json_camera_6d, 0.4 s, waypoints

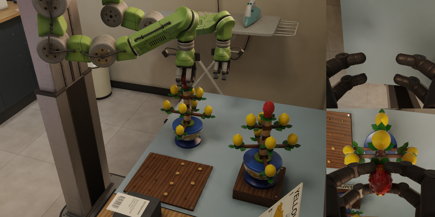R 90 -92 1354, 5 85 52, 28 -52 81, 9, tips 18 -13 129, 18 12 130, -18 12 130, -18 -12 130. L 266 -144 1606, 6 85 52, -31 51 -80, 42, tips 18 29 131, 18 -29 131, -18 -29 131, -18 29 131. Base. Camera 899, -5 -85 -52
{"right": {"position": [0.090, -0.092, 1.354], "rotation": [-0.959, -0.103, 0.265, 0.280, -0.516, 0.810], "gripper": 0.009, "thumb": [0.018, -0.013, 0.129], "index": [0.018, 0.012, 0.130], "middle": [-0.018, 0.012, 0.130], "ring": [-0.018, -0.012, 0.130]}, "left": {"position": [0.266, -0.144, 1.606], "rotation": [0.949, 0.117, -0.294, -0.311, 0.509, -0.802], "gripper": 0.042, "thumb": [0.018, 0.029, 0.131], "index": [0.018, -0.029, 0.131], "middle": [-0.018, -0.029, 0.131], "ring": [-0.018, 0.029, 0.131]}, "base": [0.000, 0.000, 0.000]}

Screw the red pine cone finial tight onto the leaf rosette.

{"right": {"position": [0.090, -0.092, 1.353], "rotation": [-0.398, -0.462, 0.793, 0.916, -0.249, 0.315], "gripper": 0.000, "thumb": [0.018, -0.012, 0.128], "index": [0.018, 0.006, 0.127], "middle": [-0.018, 0.007, 0.128], "ring": [-0.018, -0.006, 0.127]}, "left": {"position": [0.266, -0.144, 1.606], "rotation": [0.949, 0.118, -0.293, -0.311, 0.510, -0.802], "gripper": 0.042, "thumb": [0.018, 0.028, 0.131], "index": [0.018, -0.029, 0.131], "middle": [-0.018, -0.029, 0.131], "ring": [-0.018, 0.029, 0.131]}, "base": [0.000, 0.000, 0.000]}
